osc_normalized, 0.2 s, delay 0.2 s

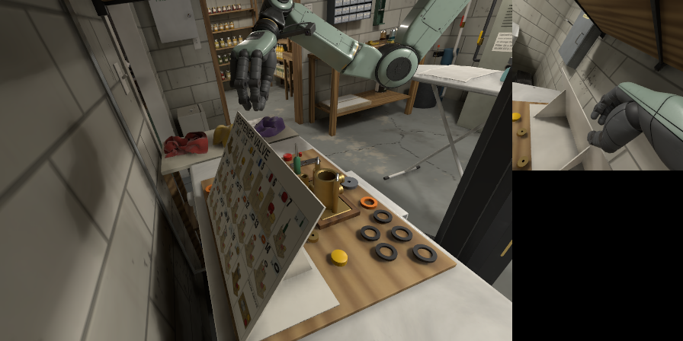R 624 241 317, 10 33 -94, 24 91 35, 24, tips 19 35 149, 31 78 150, 8 78 150, -14 48 80. Base. Camera 499 752 476, 24 -80 -55, -97 -20 -13

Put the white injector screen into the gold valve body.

[0.052, -0.146, -0.062, -0.030, 0.034, -0.111, 0.58, 0.000, 0.000, 0.000, 0.000, 0.000, 0.000, 0.000, 0.000, 0.000, 0.000, 0.000, 0.000, 0.000, 0.000, 0.000]
